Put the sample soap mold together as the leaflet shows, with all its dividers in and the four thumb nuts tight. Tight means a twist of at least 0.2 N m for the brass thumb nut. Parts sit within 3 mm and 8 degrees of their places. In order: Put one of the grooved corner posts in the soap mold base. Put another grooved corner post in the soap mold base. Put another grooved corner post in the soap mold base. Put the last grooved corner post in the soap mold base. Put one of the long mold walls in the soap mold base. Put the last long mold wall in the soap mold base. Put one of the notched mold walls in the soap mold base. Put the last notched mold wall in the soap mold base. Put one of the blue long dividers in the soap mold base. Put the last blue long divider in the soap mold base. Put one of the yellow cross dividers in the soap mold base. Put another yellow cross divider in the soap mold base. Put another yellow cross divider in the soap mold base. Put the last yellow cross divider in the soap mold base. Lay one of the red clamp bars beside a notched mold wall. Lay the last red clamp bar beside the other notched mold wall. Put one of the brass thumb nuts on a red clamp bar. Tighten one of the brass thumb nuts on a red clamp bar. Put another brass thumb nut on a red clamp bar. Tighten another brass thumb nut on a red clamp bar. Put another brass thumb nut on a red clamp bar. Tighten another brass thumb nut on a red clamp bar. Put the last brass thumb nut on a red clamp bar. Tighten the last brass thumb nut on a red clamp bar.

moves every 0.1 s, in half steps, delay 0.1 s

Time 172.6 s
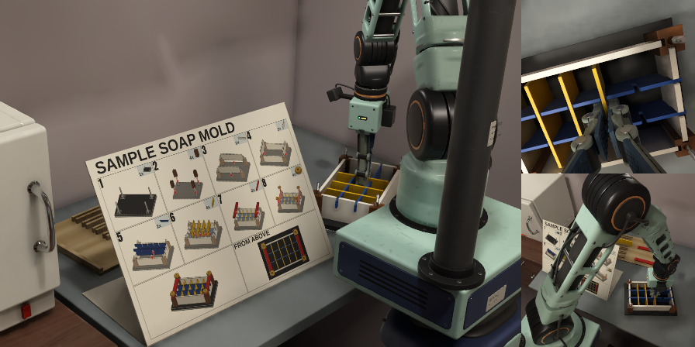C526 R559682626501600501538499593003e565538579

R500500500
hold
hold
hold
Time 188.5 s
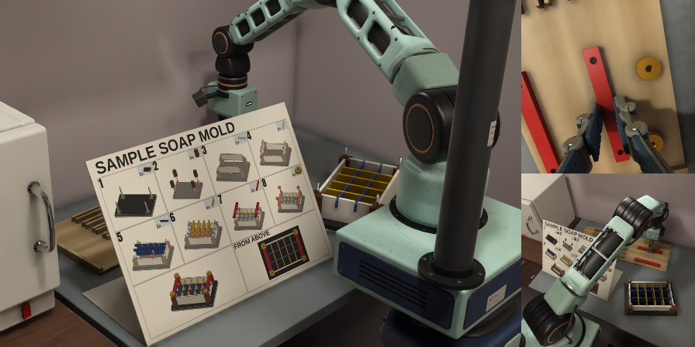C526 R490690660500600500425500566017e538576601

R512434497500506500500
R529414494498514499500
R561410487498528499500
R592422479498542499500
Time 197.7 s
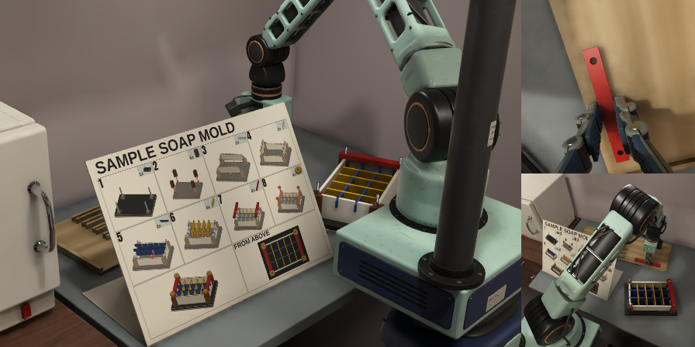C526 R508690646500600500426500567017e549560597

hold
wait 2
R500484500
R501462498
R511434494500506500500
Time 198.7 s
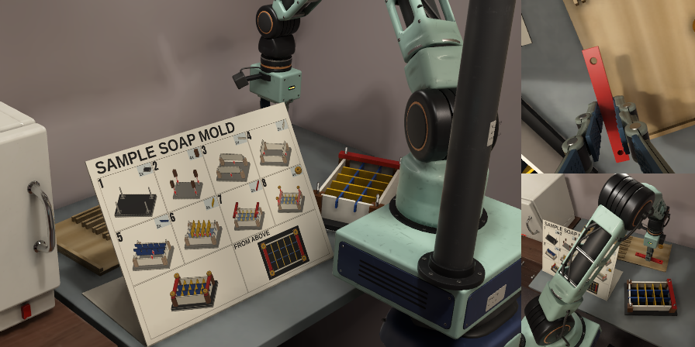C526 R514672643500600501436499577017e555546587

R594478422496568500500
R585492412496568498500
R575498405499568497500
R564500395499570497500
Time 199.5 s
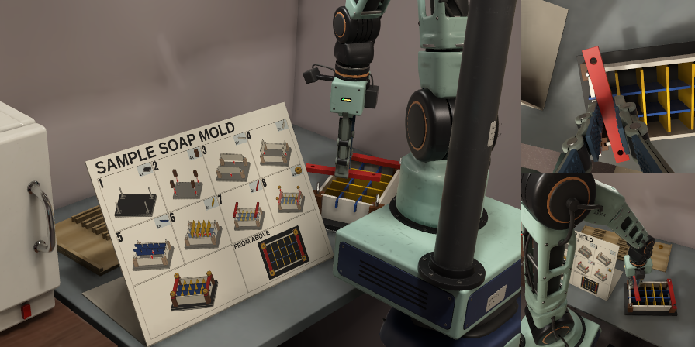C526 R546665605499600502529499596017e565525555

R503518488
R501512498
hold
R500500500
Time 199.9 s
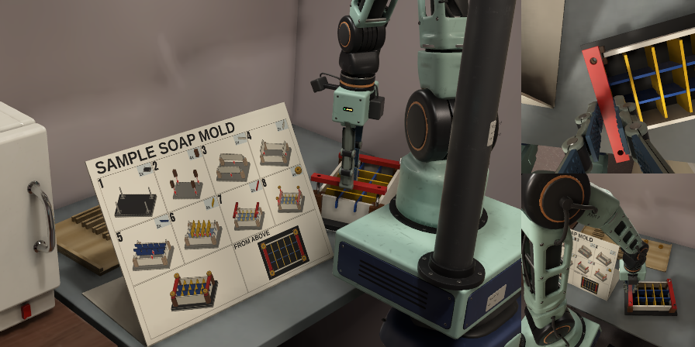C526 R548667600500600500538500592017e565525554

hold
hold
hold
R500500500
R500502500499500502500
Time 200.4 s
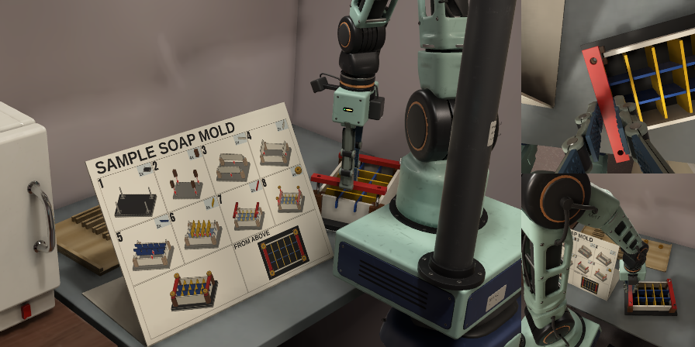C526 R548668600500600500538500592017e565525554

R500506500
R500510500
R498512499
R498510499
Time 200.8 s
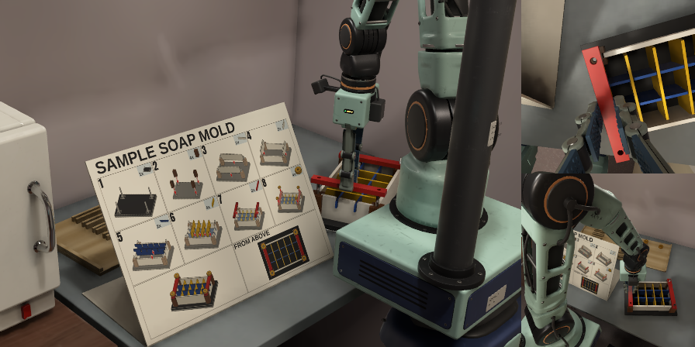C526 R548669600499600500538501592017e565525556

R500510500
R500510500
R500510500
R500512500
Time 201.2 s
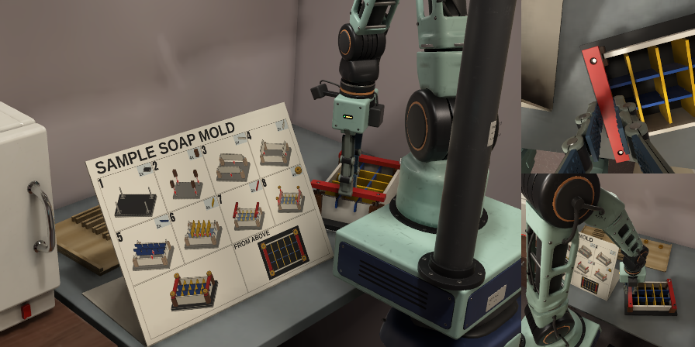C526 R547671600499600500538501592017e564526558

R500512500
R500510500
R500498500
hold
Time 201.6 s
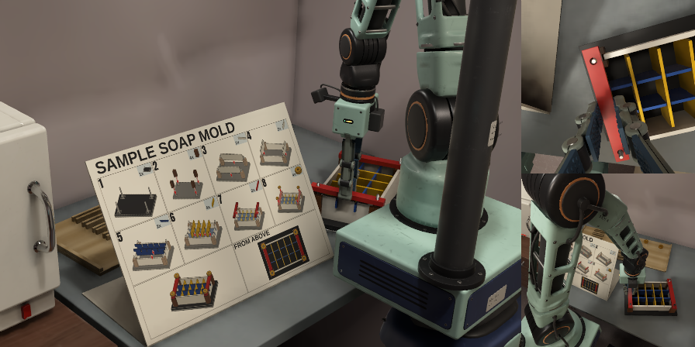C526 R547673600498600500538500592017e564527560

hold
hold
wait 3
R502498501
R502500501
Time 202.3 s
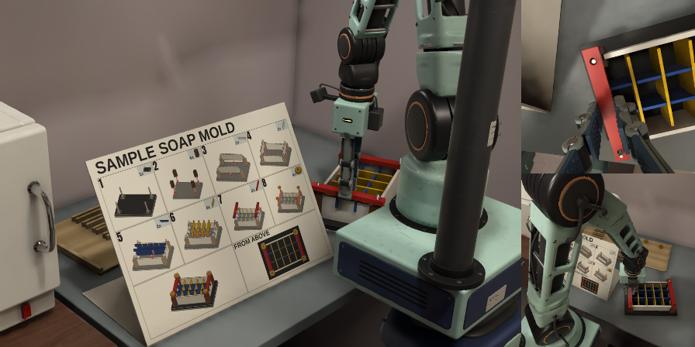C526 R547673600499600500538501592017e564527559

R500504500
R500510500
R500512500
R500512500
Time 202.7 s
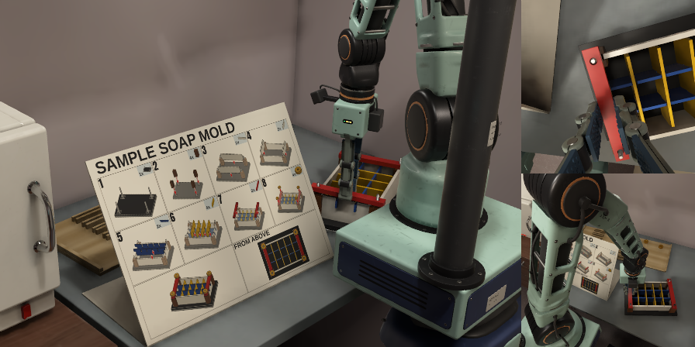C526 R548674600499600500538501592017e563527560

hold
R500498500
hold
hold
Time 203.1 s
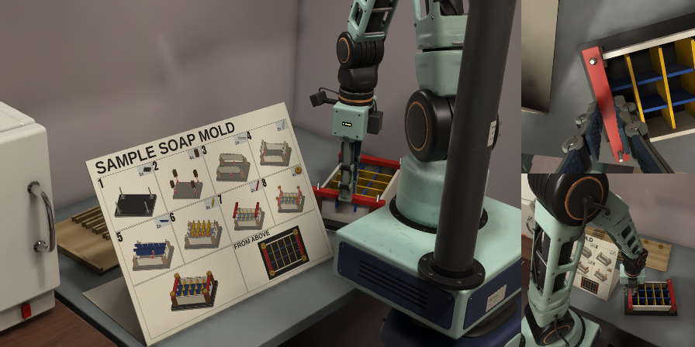C526 R548675600499600500538501592017e563528561

hold
hold
hold
R500500500500502500514
R500500500500502500511
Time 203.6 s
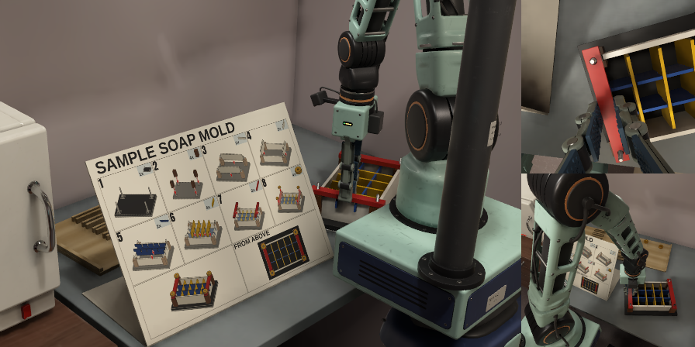C526 R548675600499600500538501592017e563527561

hold
hold
R500492500
R500476500500498500500
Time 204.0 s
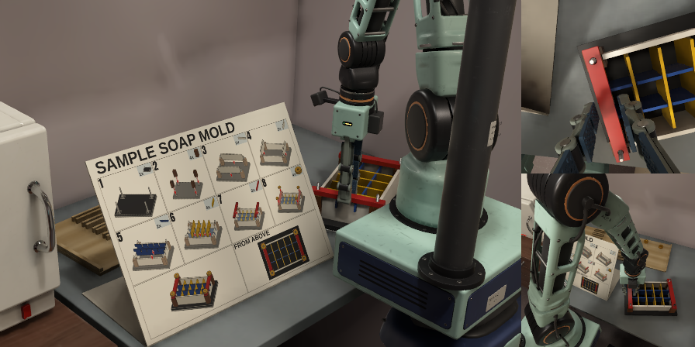C526 R548675600499600500539501592028e563527561

R499464502500498500514
R497460505500498500500
R488468516500492500500
R472484540500482500500
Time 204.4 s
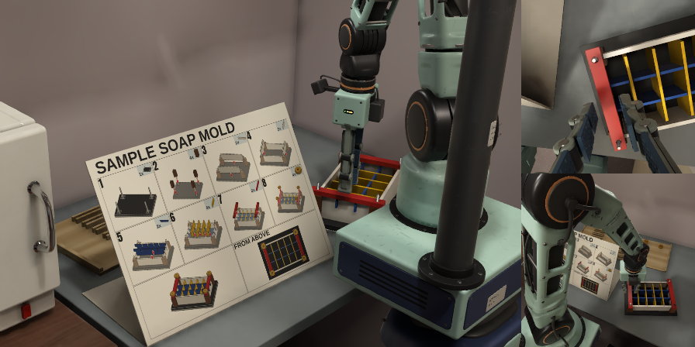C526 R547668601499600500538500593036e565525555

R453496566500472500500
R436502585498462499500
R424502597500456500500
R417500598502454501500
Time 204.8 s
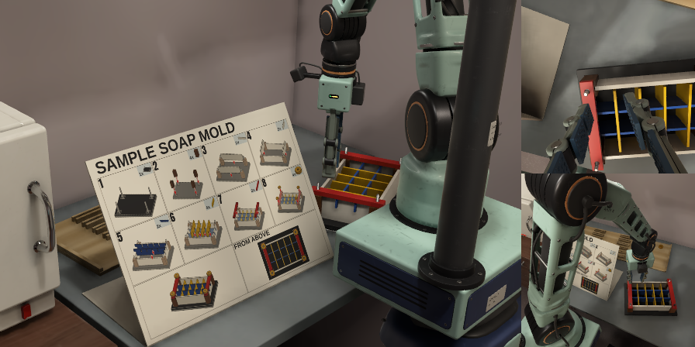C526 R538665614500600499518501598042e562528563

R412500593502452501500
R408500587502454501500
R403502585502454501500
R400502581504454502500
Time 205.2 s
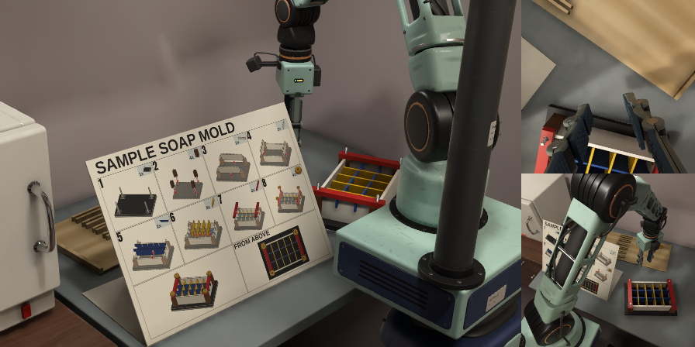C526 R518665634500600499483501598042e555539579

R398508576504454502500
R394522572504454502500
R392542566502456501500
R392566560502456501500
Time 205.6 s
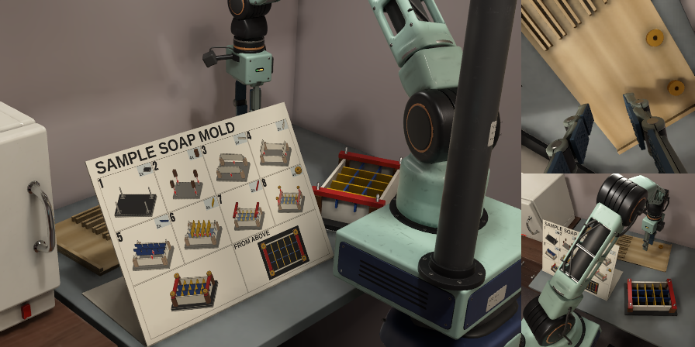C526 R496667651501600499449501586042e544556592

R406574549503462504500
R434558533503474504500
R460534519504484502500
R482514509504492502500
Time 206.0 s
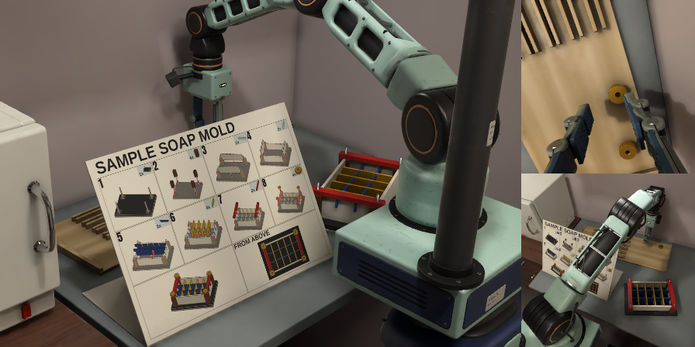C526 R476681661501600498428501569042e530582600

hold
hold
hold
R498512499
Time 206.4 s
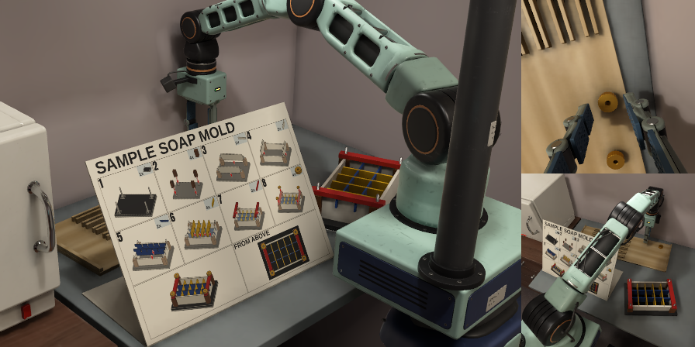C526 R474683663500600500425500566042e529585600

R500524500
R500532500
R500528500
R498516499
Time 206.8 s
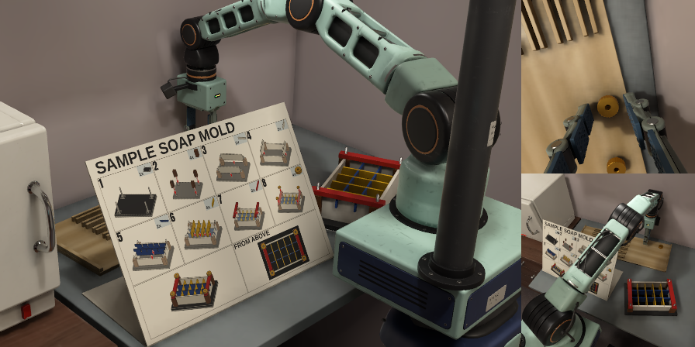C526 R474687663500600500425500566042e528587601

hold
R500500500
R500500500500500500473
hold
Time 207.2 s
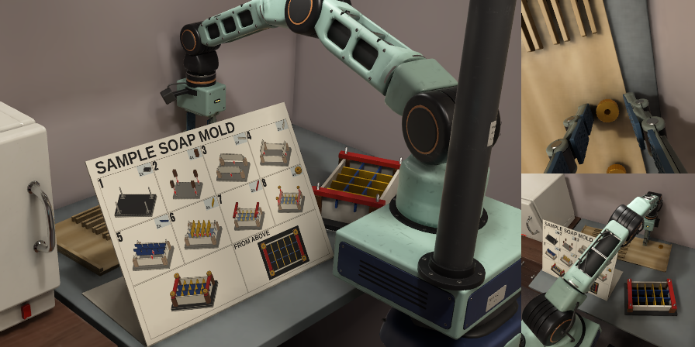C526 R474689662500600500425500566042e528589601

hold
hold
hold
hold
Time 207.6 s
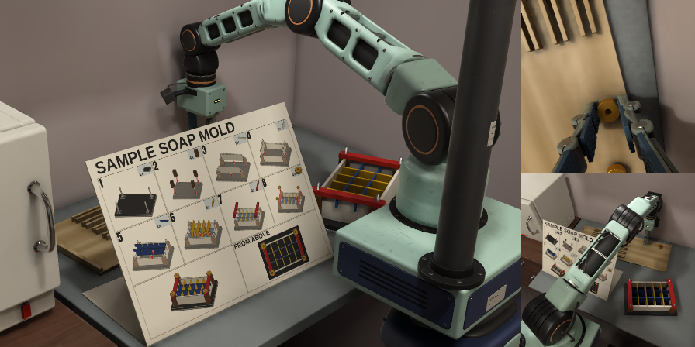C526 R473689663500600500425500566025e528589601

hold
hold
R500484500
R502466501
R510440498500498500500
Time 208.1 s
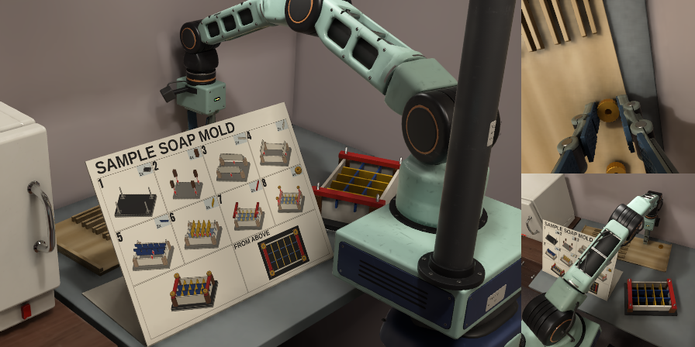C526 R473687663500600500425500566025e528588601

R521422497500492500500
R550412492500484500500
R579418486498476499500
R601438483498468499500
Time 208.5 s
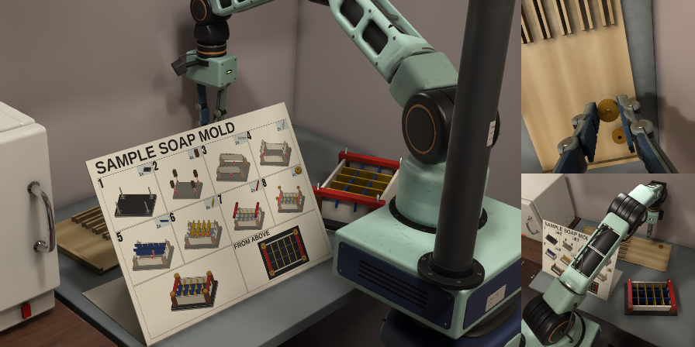C526 R481670661500600501420499560025e534574599

R610464481498464499500
R613486480498462499500
R618496480498462499500
R616500479498462499500
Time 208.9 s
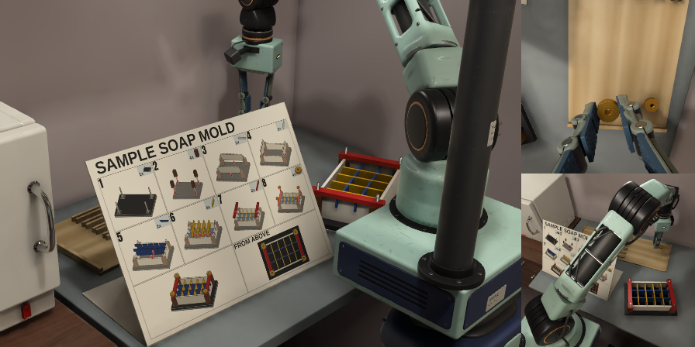C526 R506663657500600501406499535025e552556595

R616500479498462499500
R613500480498462499500
R615500481498462499500
R610500481498466499500
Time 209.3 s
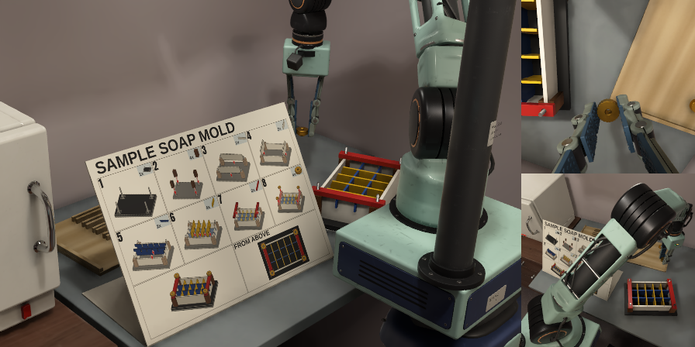C526 R531664653500600501400500506025e569548590

R601500483500468500500
R574502488500476500500
R546508491498484499500
R520516496
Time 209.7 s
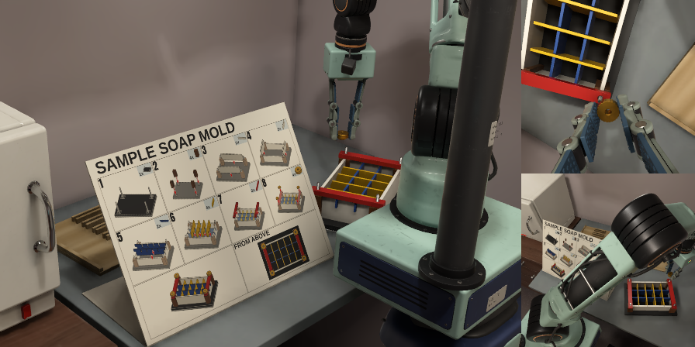C526 R551664650499600501401499485025e582543585

R504520500
R500514500
hold
hold
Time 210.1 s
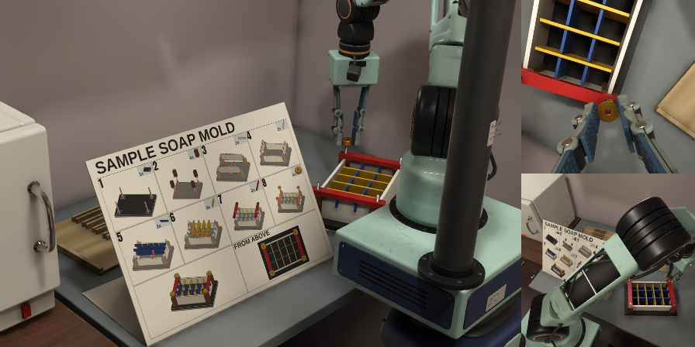C526 R552667650500600500401500483025e583545587

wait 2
R500502500
R500504500
R500508500
R500510500
